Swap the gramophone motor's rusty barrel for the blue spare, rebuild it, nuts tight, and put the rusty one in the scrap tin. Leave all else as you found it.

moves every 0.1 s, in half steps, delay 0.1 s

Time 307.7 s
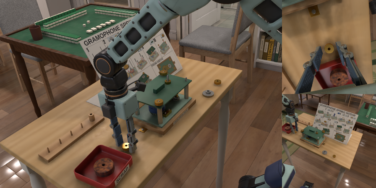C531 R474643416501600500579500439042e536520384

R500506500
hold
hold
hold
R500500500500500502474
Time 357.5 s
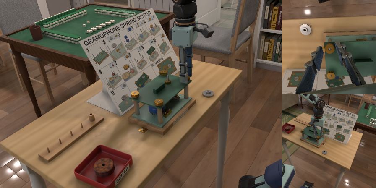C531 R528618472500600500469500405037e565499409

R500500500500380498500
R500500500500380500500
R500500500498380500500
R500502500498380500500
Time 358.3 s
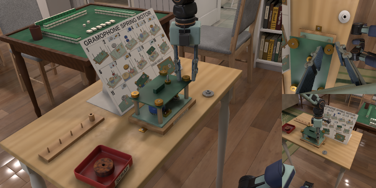C531 R528618472500600500600500492037e572498416

R500500498498382500500
R500500500498380500500
R500500500498380500500
R500502500500382498500
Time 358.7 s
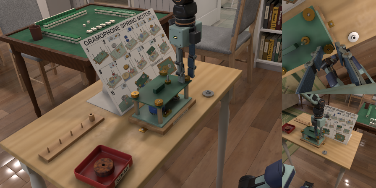C531 R528618472500600500569500573037e575497418

R500500500500382498500
R500500500498380500500
R500500500498380500500
R500500500500380500500
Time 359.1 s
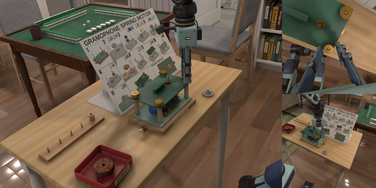C531 R528618472500600500486500599037e577497421

R500500500500382500500
R500500500498382500500
R500500500498380500500
R500500500500380500500
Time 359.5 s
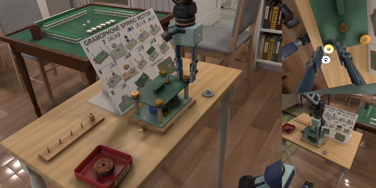C531 R528618472500600500414500551037e579497423

R500500500500388500481
R500500500500428500500
R500500500500482500500
R500500500500544500500
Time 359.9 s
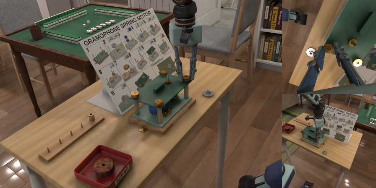C531 R528618472500600500401500488026e581497425

R502500500500594500500
R502500500500616500500
R500500500502622500492
R500500500502620500500
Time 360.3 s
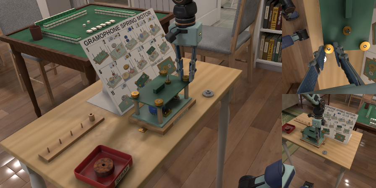C531 R528618472500600500416500554025e580497423

R500500500500618500500
R500500500500620500500
R500500502502620500500
R500500502502620500500
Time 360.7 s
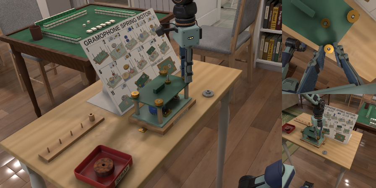C531 R528618472500600500490500600025e578497421

R500500502502620500500
R500500502502620500500
R500500504502622500500
R500500504504620500500
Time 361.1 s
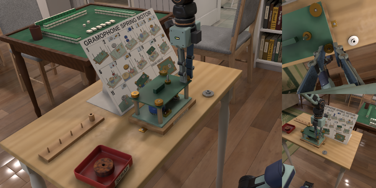C531 R528618471500600499572501570025e575497419

R500500504504620500500
R500500504504620500500
R502500506502620500500
R502500506502622500500
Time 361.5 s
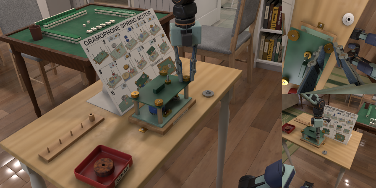C531 R528619471500600499599500487025e573498417

R502498506502620500500
R502498506504620500500
R504498506504618498500
R504498506502620500500
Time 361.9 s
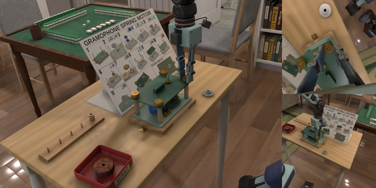C531 R527619471500600500552500415025e570498414

R504498504502622500500
R504498504502622500500
R504498504502614498512
R504498504502572498500
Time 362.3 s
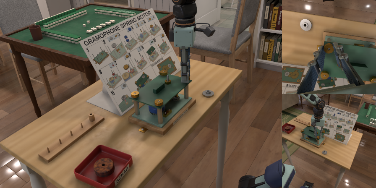C531 R527619471499600499466499406025e566499411

R502498502502520500500
R500500500502454500500
R500502498500404498500
R502502500498384498500
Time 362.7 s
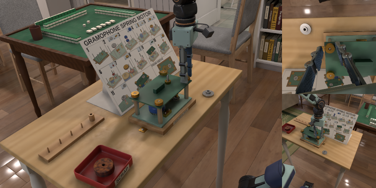C531 R528618472500600500470500405037e566499410

R500500500498382498500
R500500500500380500500
R500500500500382500500
R500500500498380500500
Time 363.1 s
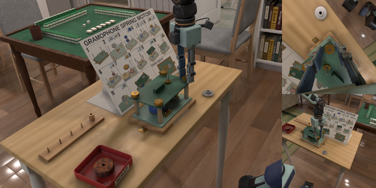C531 R528619472500600500555500417037e569498413

R500500500498380500500
R500500500498380500500
R500500500500380498500
R500500500500382498500
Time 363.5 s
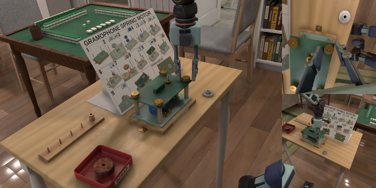C531 R528618472500600500600500491037e573498416

R500500498498380500500
R500500500498380500500
R500502500498380498500
R500500500500380498500
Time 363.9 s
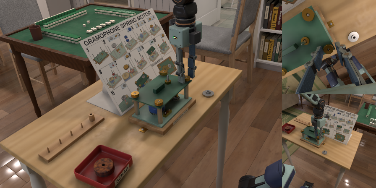C531 R528618472500600500569500572037e575497419

R500500500498380500500
R500500500498378500500
R500502500498380500500
R500500500500382500500
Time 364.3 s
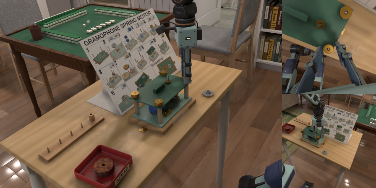C531 R528619472500600500486500599037e577497421

R500500500500382500500
R500500500500380500500
R500500500498378500500
R500500500498380500500
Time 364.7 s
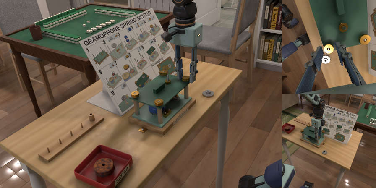C531 R528619472500600500414500550037e580497423

R500500500500382500500
R500500498500380500500
R500500498500388500481
R500500500500430500500e500500502
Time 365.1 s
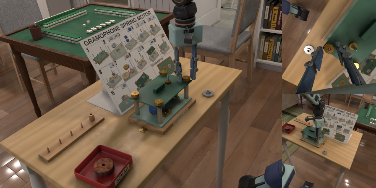C531 R528618472500600500407500464037e582497426

R500500500500474500500
R500500500500494500500
hold
hold
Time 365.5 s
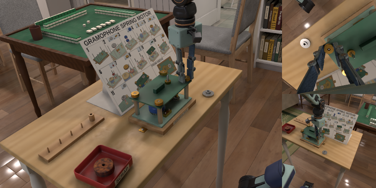C531 R528619472500600500417500445025e582497426

R502500500500502500492
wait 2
R502500502500550500500
R502500502500600500500
R502500502500620500500
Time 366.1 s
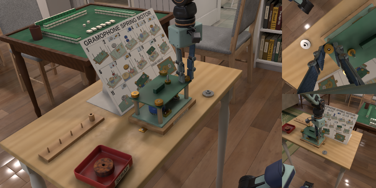C531 R528619472500600500410500457025e582497426

R502500500500622498500
R502500500502622498500
R500500502502622498500
R500500502500620500500
